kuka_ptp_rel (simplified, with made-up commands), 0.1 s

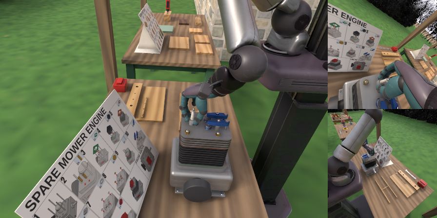R joints -15 56 55 108 100 -84 -26, 378 280 233, 0 1 -100, 72 -69 0, 14, tips 16 31 124, 23 59 125, 7 61 125, -10 42 56, -22 42 51. Torso joints 785. Base. Camera 444 781 628, 3 -81 -59, -100 -5 3

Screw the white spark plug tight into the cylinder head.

PTP_REL {A1 -0.02, A2 1.34, A3 -0.48, A4 -4.25, A5 5.95, A6 -2.04, A7 6.29}
GRIP(0.0)
